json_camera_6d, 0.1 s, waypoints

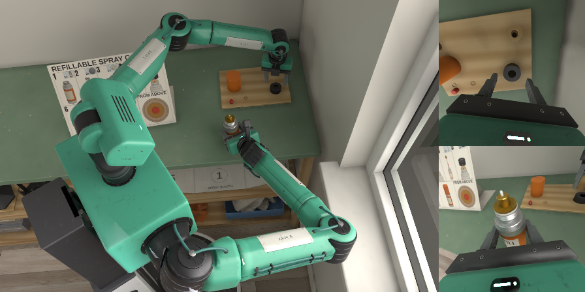R 42 -61 1485, -37 -46 81, 90 -41 17, 57. L 223 -258 1617, 8 52 85, 97 17 -19, 64. Base. Camera 1327, -8 -52 -85
{"right": {"position": [0.042, -0.061, 1.485], "rotation": [-0.249, -0.790, -0.561, 0.897, -0.407, 0.175], "gripper": 0.057}, "left": {"position": [0.223, -0.258, 1.617], "rotation": [0.242, -0.837, 0.491, 0.967, 0.167, -0.192], "gripper": 0.064}, "base": [0.000, 0.000, 0.000]}

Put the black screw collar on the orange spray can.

{"right": {"position": [0.043, -0.061, 1.484], "rotation": [-0.247, -0.793, -0.557, 0.898, -0.404, 0.176], "gripper": 0.047}, "left": {"position": [0.225, -0.250, 1.633], "rotation": [0.243, -0.837, 0.490, 0.967, 0.168, -0.192], "gripper": 0.064}, "base": [0.000, 0.000, -0.001]}
